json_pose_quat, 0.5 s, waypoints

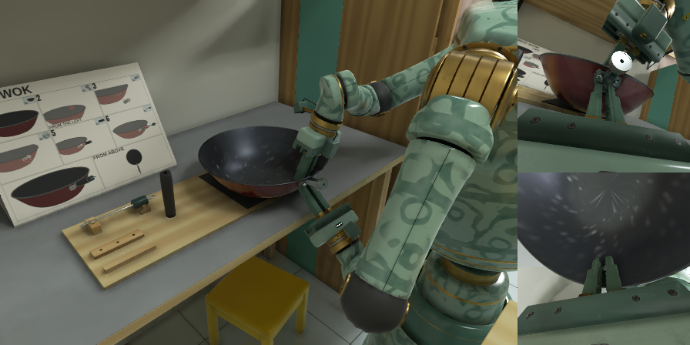R 375 145 87, 25 18 -95, -10 -97 -21, 9. L 356 151 61, 80 -21 56, -33 -94 12, 8. Base. Camera 24 830 537, 49 -71 -50, -82 -57 1
{"right": {"position": [0.375, 0.145, 0.087], "rotation": [0.099, -0.986, 0.060, -0.119], "gripper": 0.009}, "left": {"position": [0.356, 0.151, 0.061], "rotation": [0.175, 0.468, -0.027, 0.866], "gripper": 0.008}, "base": [0.000, 0.000, 0.000]}

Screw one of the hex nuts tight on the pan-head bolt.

{"right": {"position": [0.375, 0.145, 0.088], "gripper": 0.006}, "left": {"position": [0.356, 0.154, 0.061], "rotation": [-0.091, 0.440, -0.164, 0.878], "gripper": 0.000}}
